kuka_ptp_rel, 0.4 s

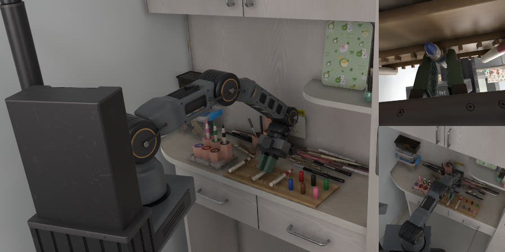R joints 28 75 54 -4 91 -4, 474 -233 35, -59 25 -77, -39 -92 0, 15. Torso joints 503. Base. Camera -865 -592 776, 84 39 -38, 37 -92 -11

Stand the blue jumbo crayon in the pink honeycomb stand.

PTP_REL {A1 -0.01, A2 -1.21, A3 1.35, A4 0.01, A5 -0.15, A6 0.02}
GRIP(0.0)
